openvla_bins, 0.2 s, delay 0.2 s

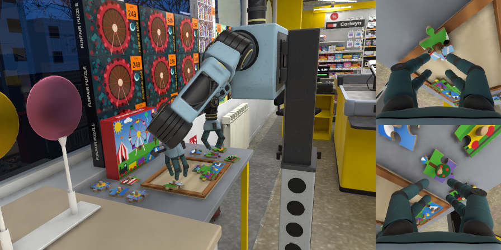R 128 106 1391, 8 99 11, 97 -10 22, 32, tips 19 -24 131, 19 24 131, -19 23 131, -19 -24 131. L -38 189 1086, 17 94 30, -46 -20 87, 29, tips 19 22 131, 19 -23 131, -19 -22 131, -19 22 131. Base. Camera 518, -5 -97 -25

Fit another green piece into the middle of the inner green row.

128 128 128 128 128 128 75 128 128 128 128 128 128 128 128 128 128 128 128 128 133 130 117 127 135 32 128 126 128 128 130 128 128 130 128 128 126 128 128 128 128
